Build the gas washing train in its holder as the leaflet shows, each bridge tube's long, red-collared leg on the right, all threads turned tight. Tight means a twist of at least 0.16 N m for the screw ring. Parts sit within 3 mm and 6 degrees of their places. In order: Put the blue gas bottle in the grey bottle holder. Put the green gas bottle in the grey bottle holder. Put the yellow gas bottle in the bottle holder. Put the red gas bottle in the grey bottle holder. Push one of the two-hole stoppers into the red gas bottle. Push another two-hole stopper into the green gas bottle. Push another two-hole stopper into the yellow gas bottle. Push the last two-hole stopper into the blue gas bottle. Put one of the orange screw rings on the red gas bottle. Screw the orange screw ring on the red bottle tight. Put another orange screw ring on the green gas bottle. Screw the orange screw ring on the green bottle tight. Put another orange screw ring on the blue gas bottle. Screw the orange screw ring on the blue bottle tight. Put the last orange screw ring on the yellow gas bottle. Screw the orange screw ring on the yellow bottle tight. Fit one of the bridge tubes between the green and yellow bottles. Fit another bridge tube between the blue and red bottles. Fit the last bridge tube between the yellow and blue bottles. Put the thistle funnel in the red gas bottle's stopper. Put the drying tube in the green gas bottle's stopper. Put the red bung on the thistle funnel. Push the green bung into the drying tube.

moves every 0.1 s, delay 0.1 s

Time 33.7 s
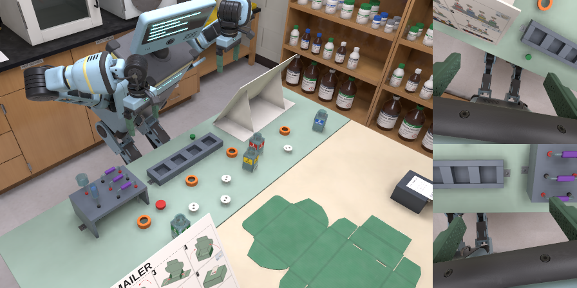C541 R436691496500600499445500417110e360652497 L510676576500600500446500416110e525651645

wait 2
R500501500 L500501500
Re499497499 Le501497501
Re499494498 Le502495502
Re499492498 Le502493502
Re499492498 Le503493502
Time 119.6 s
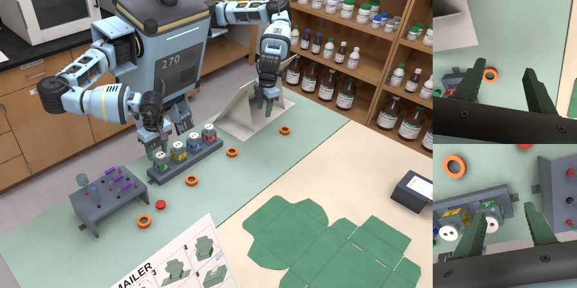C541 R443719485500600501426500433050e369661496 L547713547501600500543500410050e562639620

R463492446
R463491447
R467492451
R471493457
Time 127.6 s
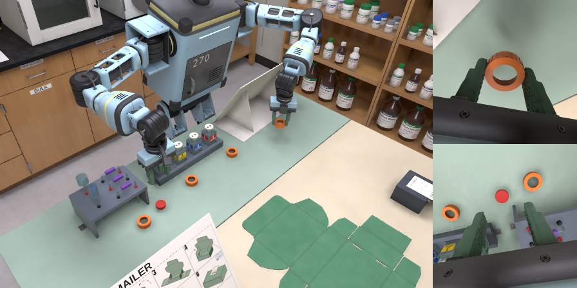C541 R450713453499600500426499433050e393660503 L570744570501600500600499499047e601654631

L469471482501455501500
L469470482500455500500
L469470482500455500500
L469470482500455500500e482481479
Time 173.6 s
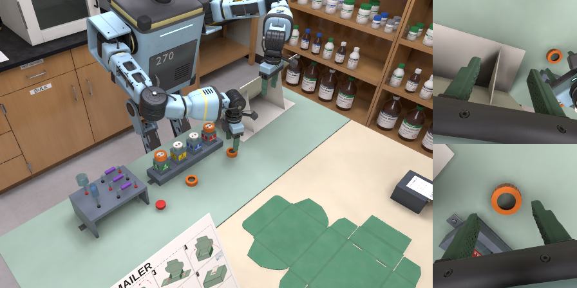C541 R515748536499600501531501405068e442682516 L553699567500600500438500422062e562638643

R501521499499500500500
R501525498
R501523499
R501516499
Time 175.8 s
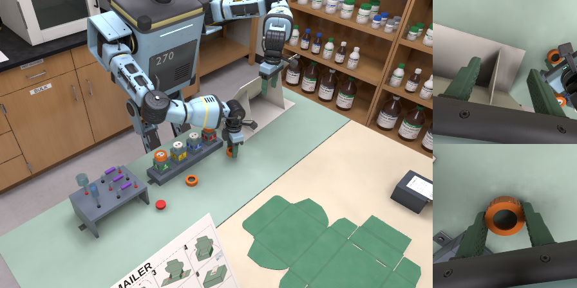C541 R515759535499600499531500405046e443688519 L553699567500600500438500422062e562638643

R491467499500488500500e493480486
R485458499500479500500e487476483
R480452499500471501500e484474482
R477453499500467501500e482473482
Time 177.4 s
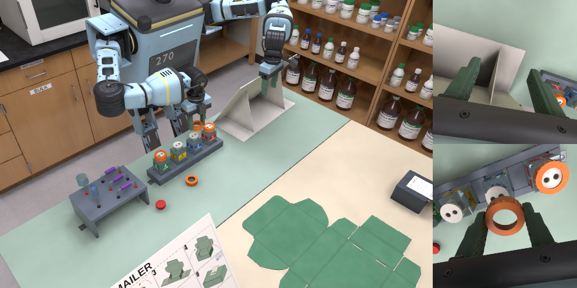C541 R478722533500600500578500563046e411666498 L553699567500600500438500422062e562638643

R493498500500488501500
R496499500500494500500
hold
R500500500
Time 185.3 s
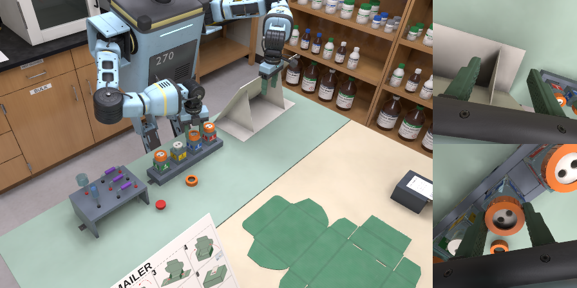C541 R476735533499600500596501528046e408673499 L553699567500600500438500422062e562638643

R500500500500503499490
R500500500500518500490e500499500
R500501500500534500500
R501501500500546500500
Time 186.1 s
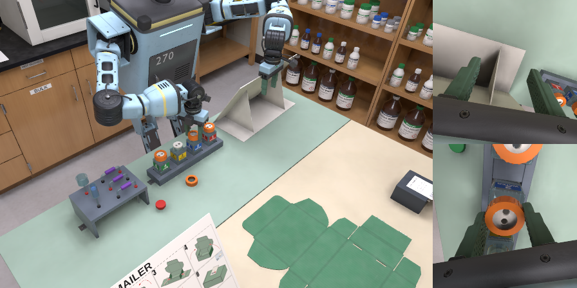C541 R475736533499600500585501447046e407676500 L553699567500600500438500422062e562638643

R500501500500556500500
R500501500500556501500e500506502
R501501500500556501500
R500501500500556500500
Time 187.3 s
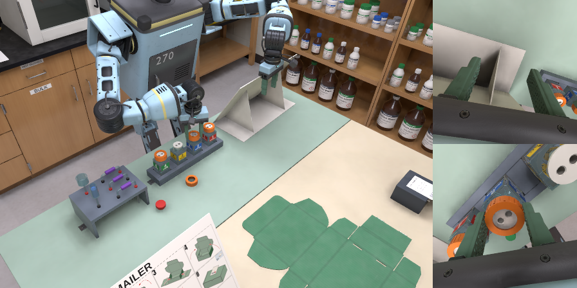C541 R475736533499600500400499490046e406686502 L553699567500600500438500422062e562638643

R501501501500554499500
R501501500500545499500e498507503
R501501500501532499500
R501501500501518500500
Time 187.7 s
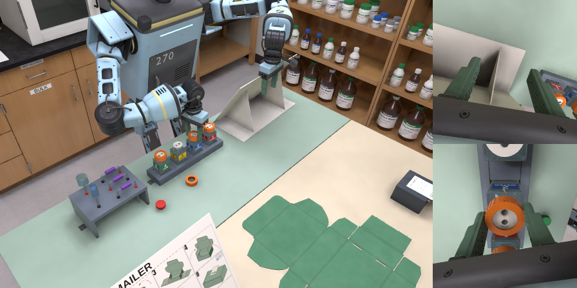C541 R475736533499600499421500561046e406690504 L553699567500600500438500422062e562638643

hold
hold
R501501500500499499512
hold
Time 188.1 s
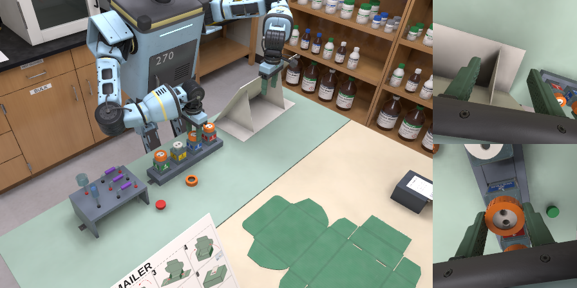C541 R475736533499600500432499573046e406691504 L553699567500600500438500422062e562638643

R500500501
R499499501500500500500
R500500500500497500500
R500500500500483500500
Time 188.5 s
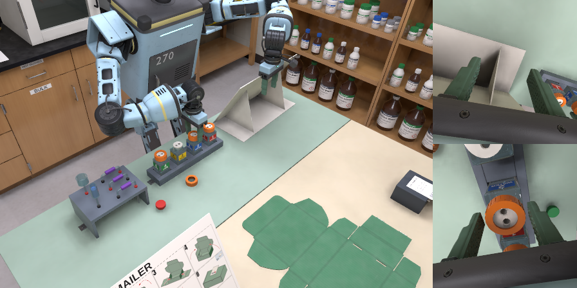C541 R475736533499600500432500573058e406691504 L553699567500600500438500422062e562638643

R500500500500466500500
R500500500500454500500
R500500500500448500500e501488495
R500500500500446500500
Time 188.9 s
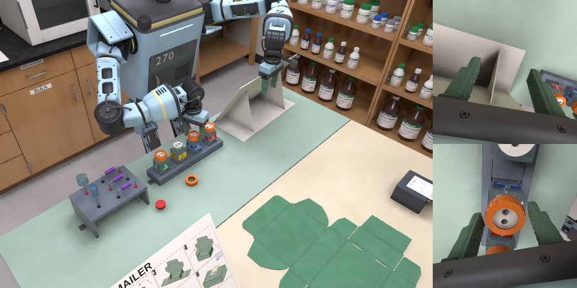C541 R476736533499600500407499537058e406689504 L553699567500600500438500422062e562638643

R500500500500445500500
R500500500500445500500
R499500499500444500500
R499500500500445500500e500489496
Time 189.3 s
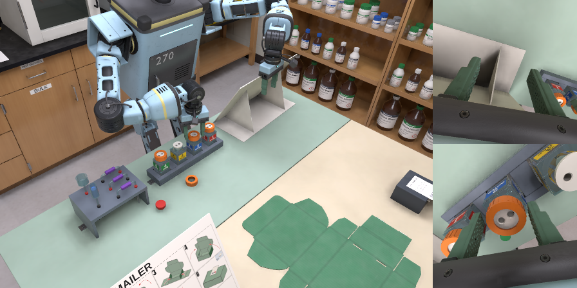C541 R476736533499600500409499458058e407685502 L553699567500600500438500422062e562638643

R500500500500445500500
R500499500500444500500
R500500500500444500500
R500500500500444500500
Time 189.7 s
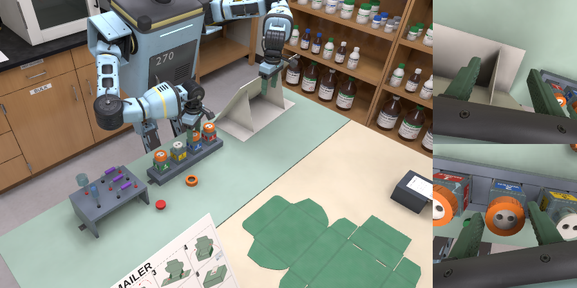C541 R476736533499600500469499405058e407681501 L553699567500600500438500422062e562638643

R500500500500444500500e501490498
R500500500500445500500
R500500500500445500500
R500501500501445500500
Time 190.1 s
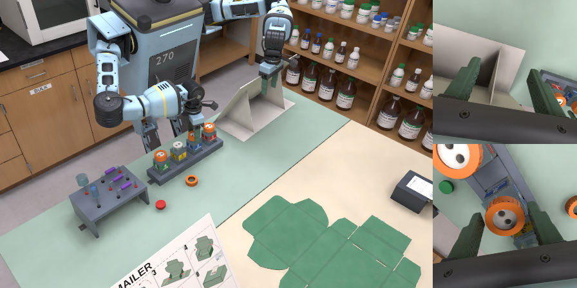C541 R476736533499600499548500413058e407677500 L553699567500600500438500422062e562638643

R500500500501445500500
R500499500500445500500e501491498
R500499500500444499500
R500500500500445499500
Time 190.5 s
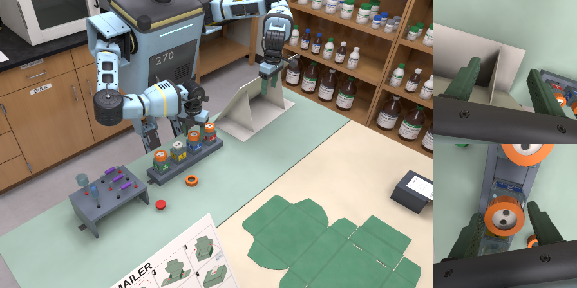C541 R475736533499600500597501476058e408675499 L553699567500600500438500422062e562638643

R499500500500444500500
R500500500500444500500
R500500500500446500500e502491498
R500500500500456500500
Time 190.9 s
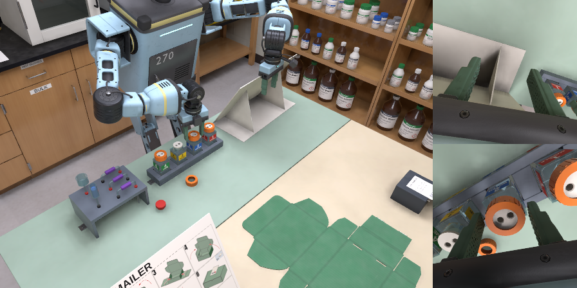C541 R475736533499600500583501555058e408672499 L553699567500600500438500422062e562638643

R500500500500468500460
R500500500500483500460
R500500500500495500460
R500500500500500500490
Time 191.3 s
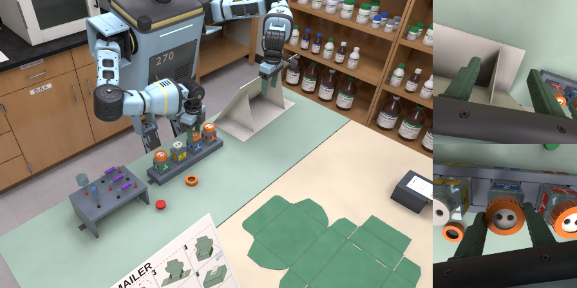C541 R476736533499600500548501588046e409670499 L553699567500600500438500422062e562638643

R500500500500503500490
R500500500500517500490
R500501500500534500500
R500501500500546500500
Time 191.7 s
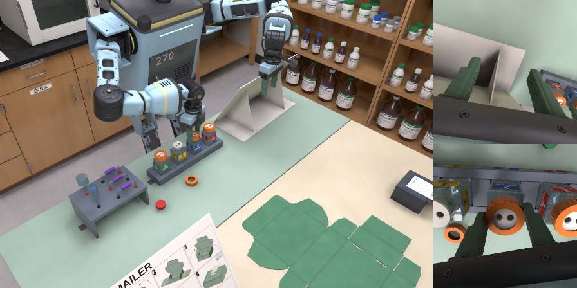C541 R476736533499600500556501583046e409671499 L553699567500600500438500422062e562638643

R500501500500553500500e499505501
R500501500500556500500
R500501500500556500500
R500501500500556500500
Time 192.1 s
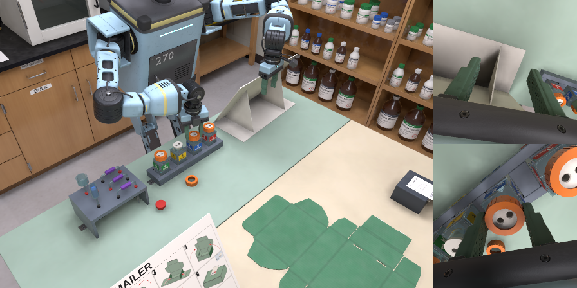C541 R475736533499600500597501523046e408673499 L553699567500600500438500422062e562638643

R501501500500556500500e500506501
R501501500500555500500
R501501500500556500500
R500501500500556500500
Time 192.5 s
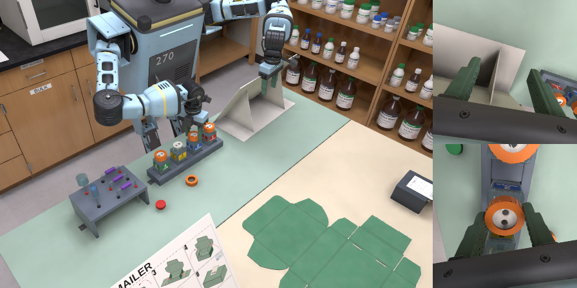C541 R475736533499600500583501444046e407676500 L553699567500600500438500422062e562638643

R501501500500556500500e499506502
R501501500500556500500
R501501500500556500500
R500501500500556500500
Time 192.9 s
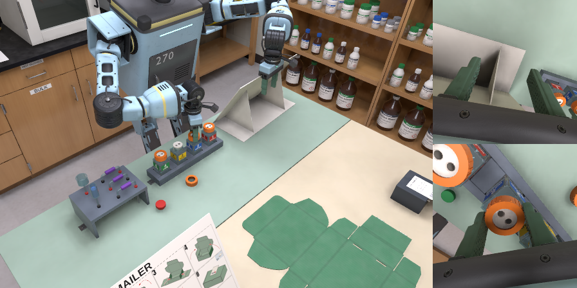C541 R475737533499600500514500401046e407679500 L553699567500600500438500422062e562638643

R500501500500556500500e499507501
R501501500500556500500
R501501500500556500500
R501501500500556500500
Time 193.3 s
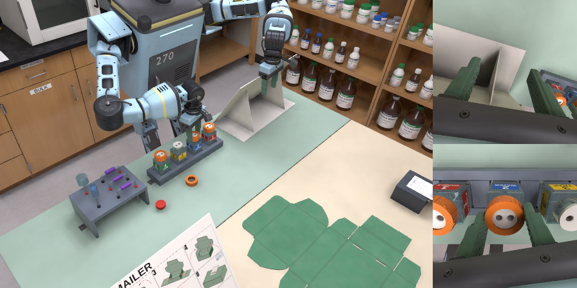C541 R475737533499600500436499423046e407683501 L553699567500600500438500422062e562639643

R501501500500554499500e498507503
R501501500500545499500
R501500500501533499500
R501500501501520500500
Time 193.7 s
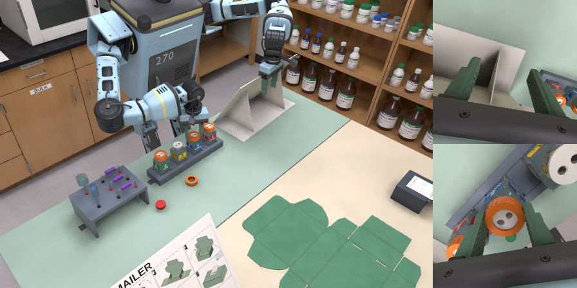C541 R475737533499600499401499486046e406686502 L553699567500600500438500422062e562638643

hold
hold
R501500500500501499500
R501500500500501499516
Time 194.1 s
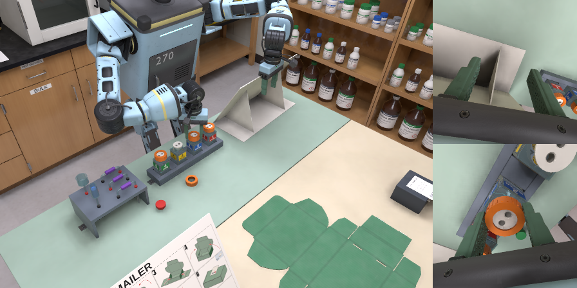C541 R475737533498600500400498502046e406687503 L553699567500600500438500422062e562638643

hold
hold
hold
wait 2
R500493500
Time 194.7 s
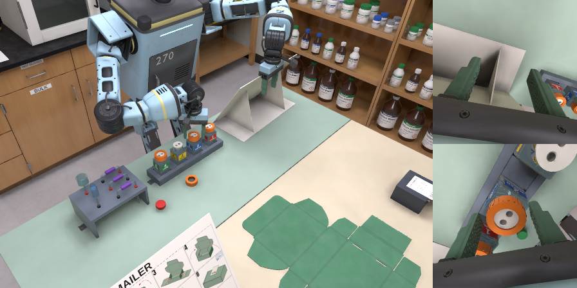C541 R476737533499600500400499503062e406687503 L553699567500600500438500422062e562638643

R500486500500499500500
R499479497500496500500
R499477493500491500506
R500483486500482500500
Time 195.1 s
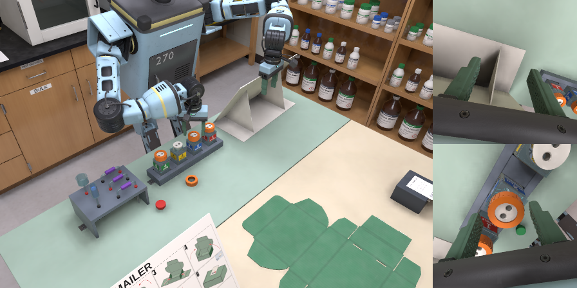C541 R475732533499600500400499501062e406685502 L553699567500600500438500422062e562638643

R499494479500472501500
R499500473500463500500
R499502470500459500500e489489496
R499505468500457500500e490490496
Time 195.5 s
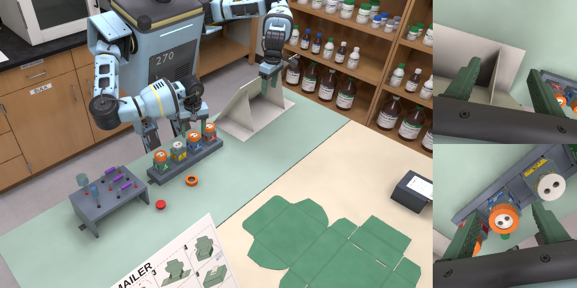C541 R475727525499600500407499463068e404681500 L553699567500600500438500422062e562638643

R499510468499456500500e491494498
R499519469500455500500e492500499
R499525469500456499500e494502500
R498530469500457500500
